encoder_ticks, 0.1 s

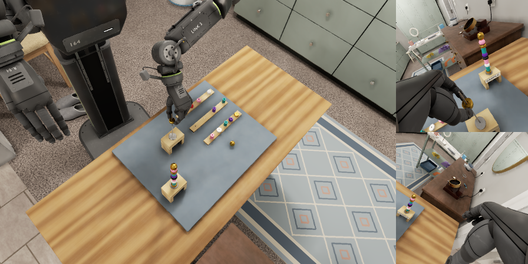R joints -22 135 49 104 108 -69 47, 499 -218 447, 0 0 -100, 100 0 0, 81, tips 13 -10 103, 18 89 104, 3 90 105, -11 90 102, -24 88 86. L joints 104 39 -110 122 51 -64 111, 501 57 186, 5 -31 -95, -99 -15 0, 7, tips 12 -25 105, 13 -53 105, 5 -37 56, -8 -35 51, -18 -34 45. Torso joints 752. Base. Camera 873 -192 892, -36 35 -87, 61 79 7
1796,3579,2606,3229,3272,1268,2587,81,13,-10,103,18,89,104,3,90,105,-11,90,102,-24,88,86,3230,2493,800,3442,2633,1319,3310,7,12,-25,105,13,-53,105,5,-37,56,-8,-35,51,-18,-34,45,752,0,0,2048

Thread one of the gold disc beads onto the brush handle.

1797,3580,2607,3227,3274,1266,2585,81,13,-10,103,18,89,104,3,90,105,-11,90,102,-24,88,86,3160,2478,762,3424,2529,1340,3359,0,13,-30,103,14,-48,104,5,-37,56,-8,-35,51,-18,-34,45,751,0,0,2048
